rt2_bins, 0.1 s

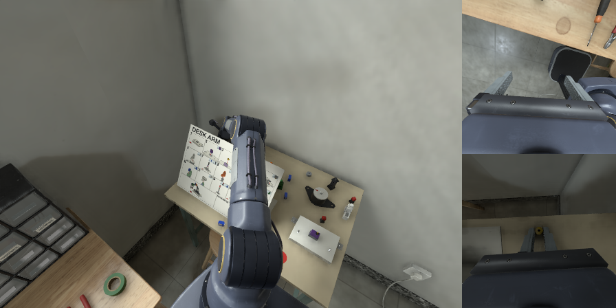R 508 -665 17, 41 1 -91, 3 -100 0, 18. L 191 470 346, 0 0 -100, 17 -99 0, 110. Base. Camera 15 -67 826, 37 -56 -74, -83 -56 0

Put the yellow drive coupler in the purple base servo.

0 128 128 128 128 128 128 255 128 128 128 128 128 128 0 128 128 128
